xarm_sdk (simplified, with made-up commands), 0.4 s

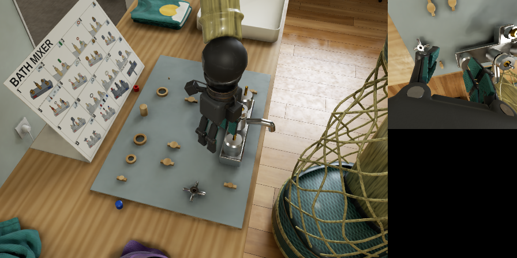R 641 -9 150, -1 -1 -100, -88 -48 1, 63. Camera 845 462 797, -18 -60 -78, -96 29 0
arm.set_servo_cartesian([640.6, -9.0, 149.9, 179.2, -0.1, -61.2])
arm.set_gripper_position(477)

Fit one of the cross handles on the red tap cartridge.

arm.set_servo_cartesian([700.4, 43.0, 93.9, 179.7, -0.2, -72.9])
